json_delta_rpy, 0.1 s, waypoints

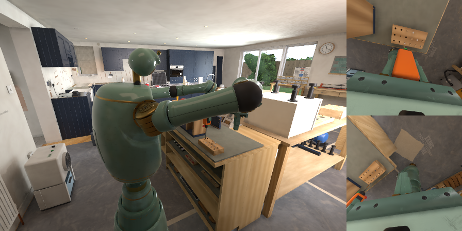R 496 -239 1129, -1 -1 -100, -43 -90 1, 0. L 512 20 1096, -1 0 -100, 0 -100 0, 42. Base. Camera -80 -730 1431, 39 86 -32, 91 -41 -1

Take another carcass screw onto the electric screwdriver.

{"right": {"position": {"x": -0.3, "y": -0.4, "z": -0.6}, "rotation": {"roll": -0.2, "pitch": 0.0, "yaw": 0.4}}, "left": {"position": {"x": 4.3, "y": -1.2, "z": -17.1}, "rotation": {"roll": 0.0, "pitch": 0.0, "yaw": 0.7}, "grip": 0.29}, "base": {"forward": 0.2, "left": -0.7, "turn_left": 0.0}}
